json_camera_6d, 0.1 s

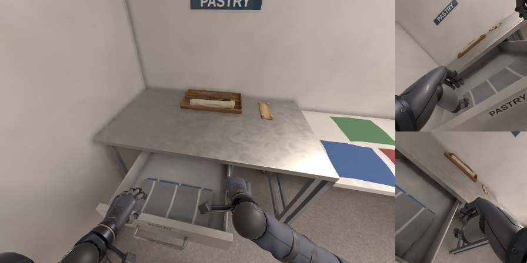R 116 231 564, 2 60 80, 11 -80 59, 28, tips 15 25 124, 21 68 125, 4 68 125, -13 69 121, -28 71 110. L -207 268 557, 12 34 93, -21 93 -31, 35, tips 15 -22 124, 21 -72 125, 4 -72 125, -12 -73 122, -27 -75 109. Base. Head 11 40. Camera 1450, 0 -77 -64
{"right": {"position": [0.116, 0.231, 0.564], "rotation": [-0.993, -0.077, 0.086, 0.113, -0.799, 0.591], "gripper": 0.028, "thumb": [0.015, 0.025, 0.124], "index": [0.021, 0.068, 0.125], "middle": [0.004, 0.068, 0.125], "ring": [-0.013, 0.069, 0.121], "little": [-0.028, 0.071, 0.110]}, "left": {"position": [-0.207, 0.268, 0.557], "rotation": [0.972, 0.157, -0.178, -0.207, 0.927, -0.313], "gripper": 0.035, "thumb": [0.015, -0.022, 0.124], "index": [0.021, -0.072, 0.125], "middle": [0.004, -0.072, 0.125], "ring": [-0.012, -0.073, 0.122], "little": [-0.027, -0.075, 0.109]}, "base": [0.000, 0.000, 0.000], "head": [0.200, 0.699]}

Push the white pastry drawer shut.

{"right": {"position": [0.148, 0.224, 0.561], "rotation": [-0.991, -0.086, 0.101, 0.128, -0.823, 0.553], "gripper": 0.028, "thumb": [0.015, 0.024, 0.124], "index": [0.021, 0.068, 0.125], "middle": [0.004, 0.068, 0.125], "ring": [-0.013, 0.069, 0.121], "little": [-0.028, 0.071, 0.109]}, "left": {"position": [-0.185, 0.294, 0.534], "rotation": [0.976, 0.146, -0.164, -0.178, 0.963, -0.205], "gripper": 0.035, "thumb": [0.015, -0.022, 0.124], "index": [0.021, -0.072, 0.125], "middle": [0.004, -0.072, 0.125], "ring": [-0.012, -0.073, 0.122], "little": [-0.027, -0.075, 0.109]}, "base": [0.000, 0.000, 0.000], "head": [0.198, 0.700]}
